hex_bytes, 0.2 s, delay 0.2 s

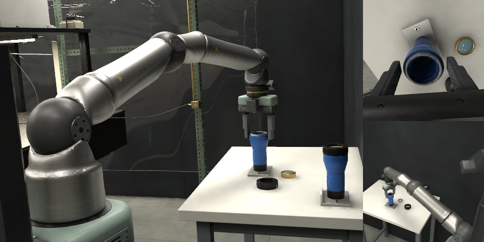R 220 290 1398, 0 100 0, 82 0 -57, 68. Base. Camera 410, -1 16 99, 100 7 0

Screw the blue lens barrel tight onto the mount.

800800800803802374626800800800
